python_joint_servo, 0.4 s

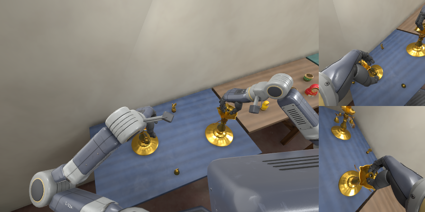R joints 63 66 -61 107 75 -85 -6, 473 -225 216, 3 0 -100, 77 64 2, 15, tips 15 31 124, 23 61 125, 6 62 125, -10 43 56, -22 42 51. L joints 47 84 -53 122 75 -98 59, 413 118 303, -3 -18 -98, -99 17 0, 44, tips 15 -17 124, 23 -76 125, 7 -77 125, -10 -40 66, -21 -39 60. Torso joints 545. Base. Camera 67 128 842, 63 -7 -77, -21 -97 -8
right.servo_j([1.099, 1.152, -1.069, 1.872, 1.317, -1.477, -0.112])
right.gripper.move(0.015)
right.move_thumb(0.015, 0.031, 0.124)
right.move_index(0.023, 0.061, 0.125)
right.move_middle(0.006, 0.062, 0.125)
right.move_ring(-0.010, 0.043, 0.056)
right.move_little(-0.022, 0.042, 0.051)
left.servo_j([0.821, 1.459, -0.931, 2.123, 1.304, -1.712, 1.034])
left.gripper.move(0.044)
left.move_thumb(0.015, -0.017, 0.124)
left.move_index(0.023, -0.076, 0.125)
left.move_middle(0.007, -0.077, 0.125)
left.move_ring(-0.010, -0.040, 0.066)
left.move_little(-0.021, -0.039, 0.060)
torso.move(0.545)
base.move(0.000, 0.000, 0.000)

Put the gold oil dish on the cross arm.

right.servo_j([1.111, 1.124, -1.098, 1.880, 1.290, -1.455, -0.123])
right.gripper.move(0.000)
right.move_thumb(0.016, 0.052, 0.117)
right.move_index(0.022, 0.051, 0.122)
right.move_middle(0.006, 0.051, 0.120)
right.move_ring(-0.010, 0.042, 0.056)
right.move_little(-0.021, 0.042, 0.051)
left.servo_j([0.821, 1.458, -0.932, 2.124, 1.303, -1.712, 1.034])
left.move_ring(-0.010, -0.041, 0.066)
